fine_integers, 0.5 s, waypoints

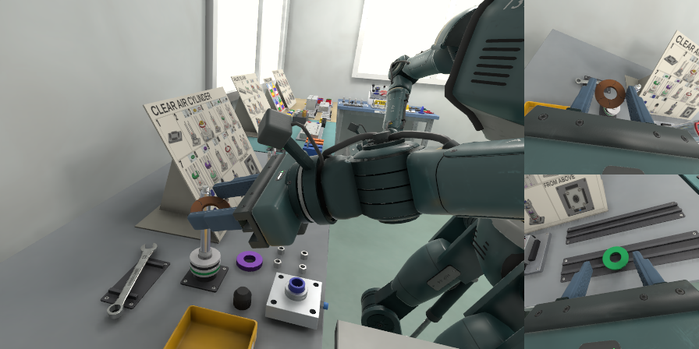R 342 -298 824, 83 -2 -55, -3 -100 0, 68. L 491 289 967, 89 -25 -39, -16 -96 25, 50. Base. Camera 376 608 1143, 16 -92 -37, -98 -20 7
34207,-29761,82373,27566,-381,14809,6839,49127,28896,96661,23969,64,15244,5010,0,0,0

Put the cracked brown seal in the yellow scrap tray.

34214,-29771,82362,27564,-387,14805,6839,43999,36661,87700,26405,-2539,14771,4764,2,-6,-1
